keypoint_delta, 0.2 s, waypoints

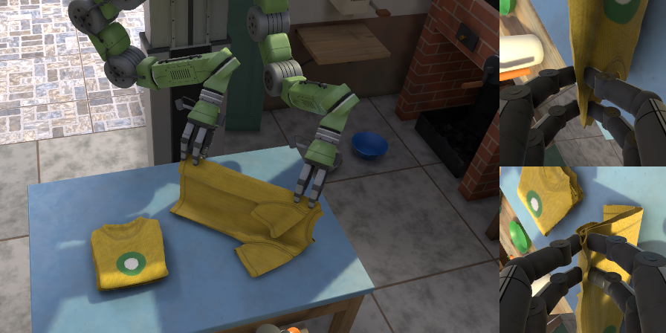R -75 936 1014, -26 76 -60, 30 66 69, 0, tips 17 -6 147, 18 10 146, -18 10 147, -18 -6 148. L 217 936 887, -26 76 -60, 30 65 69, 0, tips 19 5 147, 18 -11 147, -18 -7 148, -18 10 147. Base. Camera 1096, 6 68 73, 100 -8 0

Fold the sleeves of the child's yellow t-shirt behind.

R506513513498499499498499499t501533477i500455467m500455466r500546463 L505513513499500499499500499t499468478i500544467m500545464r500456467 B500500500
